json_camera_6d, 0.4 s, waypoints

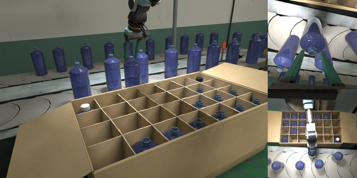R -15 -161 833, -15 72 68, -87 23 -43, 46. Camera 390, -5 -92 -39
{"arm": {"position": [-0.015, -0.161, 0.833], "rotation": [0.462, 0.657, -0.596, -0.874, 0.225, -0.430], "gripper": 0.046}}

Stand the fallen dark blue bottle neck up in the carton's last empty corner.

{"arm": {"position": [-0.009, -0.154, 0.829], "rotation": [0.465, 0.644, -0.608, -0.874, 0.225, -0.431], "gripper": 0.040}}
